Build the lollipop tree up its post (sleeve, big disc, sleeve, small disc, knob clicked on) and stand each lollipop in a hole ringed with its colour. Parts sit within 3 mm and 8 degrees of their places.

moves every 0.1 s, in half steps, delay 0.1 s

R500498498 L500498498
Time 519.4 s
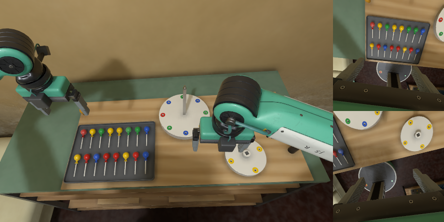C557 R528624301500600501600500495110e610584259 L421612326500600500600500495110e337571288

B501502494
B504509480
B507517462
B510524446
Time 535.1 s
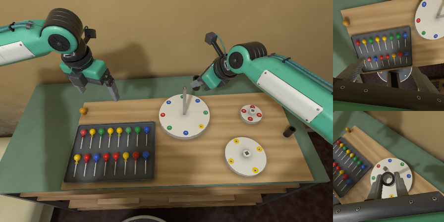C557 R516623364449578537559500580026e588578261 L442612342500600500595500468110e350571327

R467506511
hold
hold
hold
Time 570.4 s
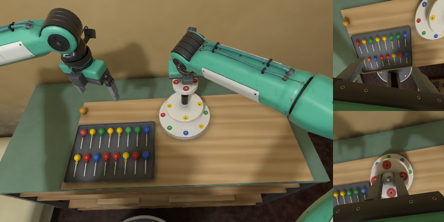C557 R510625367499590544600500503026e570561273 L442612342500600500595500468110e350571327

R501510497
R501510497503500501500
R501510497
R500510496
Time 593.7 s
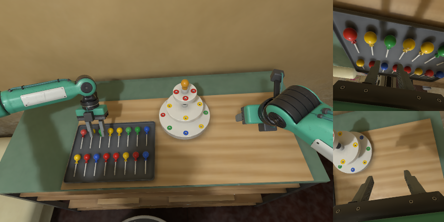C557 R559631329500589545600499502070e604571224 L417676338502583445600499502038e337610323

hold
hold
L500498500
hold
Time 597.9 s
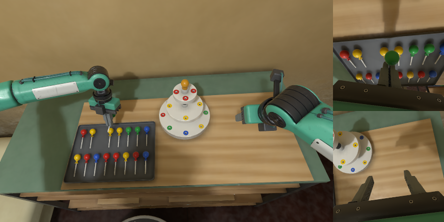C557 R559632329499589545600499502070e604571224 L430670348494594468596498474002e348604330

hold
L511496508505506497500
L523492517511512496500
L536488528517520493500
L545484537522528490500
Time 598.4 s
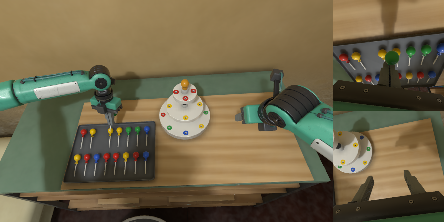C557 R559632329500589545600499502070e604571224 L432670350494596471595497470002e350604331

L552484540524530486500
L555484541524530486500
L554486539524530485500
L554488539523530483500e526492511
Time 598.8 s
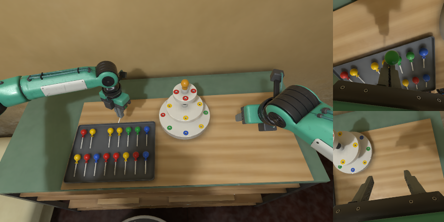C557 R559632330499589545600499502070e604571224 L443667358498599488587496450002e356603333

L554490539520530482500
L554490539519530480500
L555492538519532480500
L554494536518530479500
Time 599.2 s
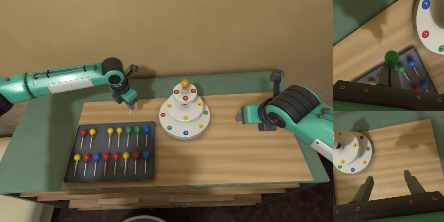C557 R559632329499589545600499502070e604571224 L455665366509600501573494432002e361602335

L556496535517530477500
L553498534515530478500
L553500534514530476500
L556500535514530476500
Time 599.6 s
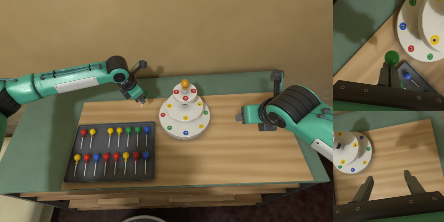C557 R559632329499589545600499502070e604571224 L466664374525596509555493417002e365606336

L555504533511532475500
L555502533511532474500e530528504
L556504531509530475500
L555504529509530475500
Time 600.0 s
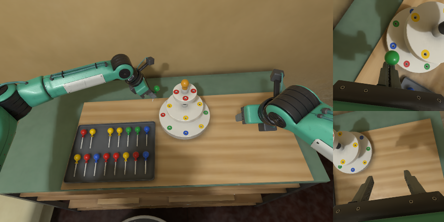C557 R559632329499589545600499502070e604571224 L478665381544589508534492406002e369611337

L555506529506530474500
L553504530503530473500
L554504527503530473500
L554504523504530475500
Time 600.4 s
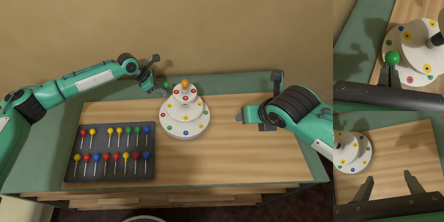C557 R559632329499589545600499502070e604571224 L490666388561580500511492401002e378619337

L558506518503528476500
L561508512500524479500
L559514499499516487500
L551514490500510491500
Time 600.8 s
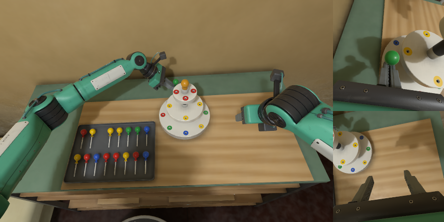C557 R559632329500589545600499502070e604571224 L502668392572568487490492401002e394627336

L531508490
hold
L496498497502500499500
hold
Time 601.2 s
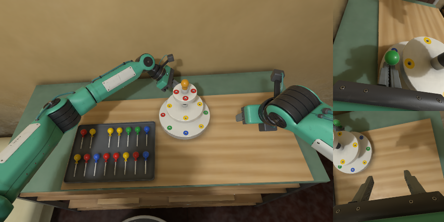C557 R559632329499589545600499502070e604571224 L510670391574565484485492401002e402629335

hold
hold
L496502497
L495506496
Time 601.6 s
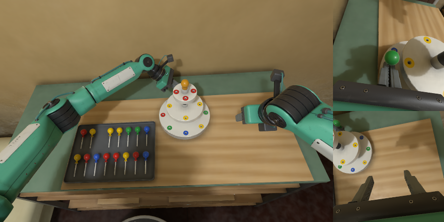C557 R559632329499589545600499502070e604571224 L510670391574565484485493401002e401629335

L495510496
L496508497e507498501
L497508499
L497508499
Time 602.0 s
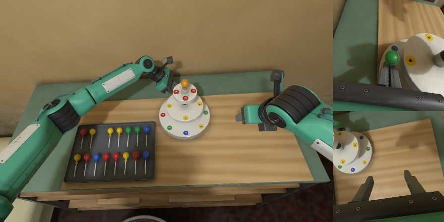C557 R559632329499589545600499502070e604571224 L509673390574565484485493401002e401630334

L498510497
L498510497
L498510497
L497508499
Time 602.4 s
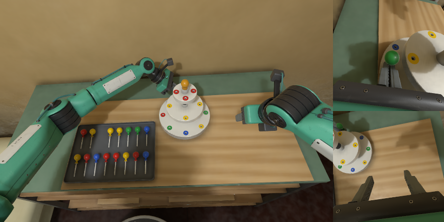C557 R559632329499589545600499502070e604571224 L509675390574565484485493401002e401631334

L497504499
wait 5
L497496499
hold
hold
L497496499500500500512
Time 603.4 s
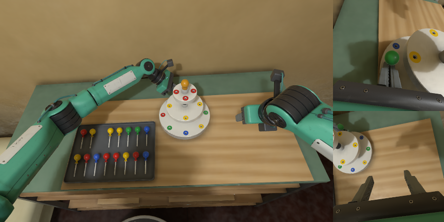C557 R559632329499589545600499502070e604571224 L509676390574565484485493401002e402631334

hold
hold
hold
L483490498
